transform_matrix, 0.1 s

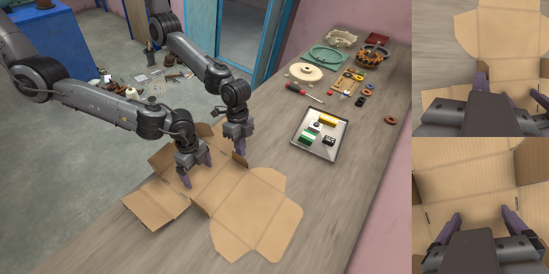R 580 -22 798, 28 2 -96, 6 -100 0, 94. L 646 116 843, 36 -15 -92, -15 -98 10, 0. Base. Camera 827 -270 1409, -42 48 -77, 74 68 2
right matrix: 0.958 0.064 0.281 0.580 0.062 -0.998 0.018 -0.022 0.281 0.000 -0.960 0.798; gripper: 0.094
left matrix: 0.920 -0.152 0.360 0.646 -0.105 -0.984 -0.147 0.116 0.377 0.098 -0.921 0.843; gripper: 0.000
base: 0.000 0.000 0.000

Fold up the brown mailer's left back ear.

right matrix: 0.958 0.072 0.276 0.575 0.070 -0.997 0.019 -0.022 0.277 0.001 -0.961 0.786
left matrix: 0.851 -0.341 0.399 0.647 -0.214 -0.920 -0.328 0.089 0.479 0.194 -0.856 0.830
